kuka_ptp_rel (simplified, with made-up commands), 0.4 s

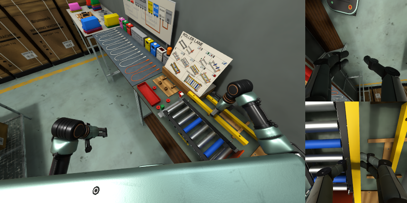R joints 1 44 107 47 -104 72, 412 -411 119, -1 2 -100, 51 -86 -2, 15, tips 0 -18 145, 12 14 146, -12 14 146. L joints -19 19 140 17 -107 -66, 331 269 130, 21 0 -98, -15 99 -3, 36, tips 0 27 145, 12 -26 146, -12 -26 147. Torso joints 891. Base. Camera 123 -7 731, 56 -4 -83, -8 -100 0

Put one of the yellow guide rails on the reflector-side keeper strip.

R: PTP_REL {A1 -1.56, A2 0.21, A3 2.60, A4 -1.93, A5 0.84, A6 1.35}
R: GRIP(0.7)
L: GRIP(36.1)
